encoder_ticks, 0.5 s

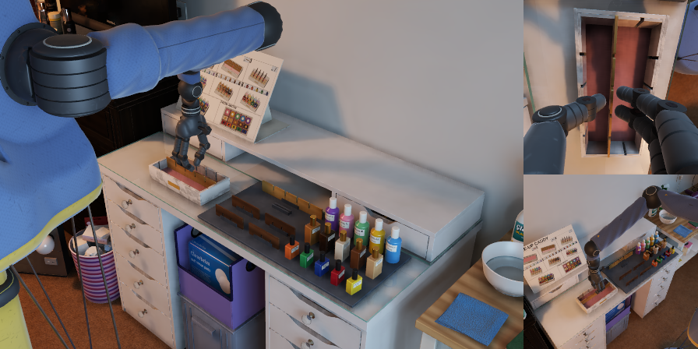R joints 87 7 -118 82 -62 3 -4, 758 80 88, -5 1 -100, -98 19 5, 13, tips 0 -19 176, 15 17 178, -15 17 178. Torso joints 828. Base. Camera -639 -1132 1136, 71 48 -51, 55 -83 -1
3034,2133,710,2977,1345,2084,2004,13,0,-19,176,15,17,178,-15,17,178,828,0,0,2048

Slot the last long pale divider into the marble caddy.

3069,2230,683,3059,1368,2037,1977,13,0,-18,176,15,17,178,-15,16,178,826,0,0,2048
